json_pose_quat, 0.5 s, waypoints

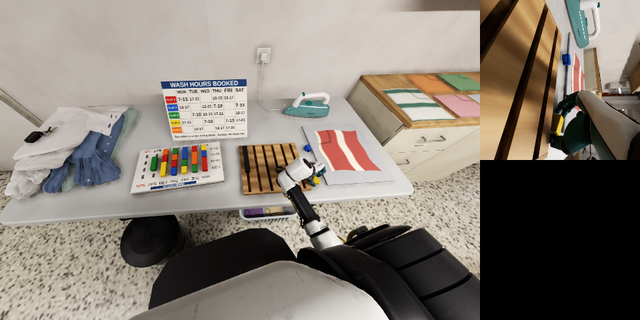R 325 -476 760, -39 -41 -82, 73 -69 0, 39, tips 15 20 125, 24 74 125, 6 74 125, -10 40 66, -22 39 59. Base. Head -17 52. Camera 85 -27 1419, 55 -18 -81, -30 -95 1
{"arm": {"position": [0.325, -0.476, 0.760], "rotation": [0.118, 0.876, 0.377, -0.276], "gripper": 0.039, "thumb": [0.015, 0.020, 0.125], "index": [0.024, 0.074, 0.125], "middle": [0.006, 0.074, 0.125], "ring": [-0.010, 0.040, 0.066], "little": [-0.022, 0.039, 0.059]}, "base": [0.000, 0.000, 0.000], "head": [-0.302, 0.901]}

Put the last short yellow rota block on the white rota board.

{"arm": {"position": [0.324, -0.477, 0.760], "gripper": 0.018, "thumb": [0.015, 0.027, 0.125], "index": [0.023, 0.071, 0.125], "middle": [0.006, 0.070, 0.125], "little": [-0.021, 0.039, 0.059]}, "head": [-0.300, 0.899]}
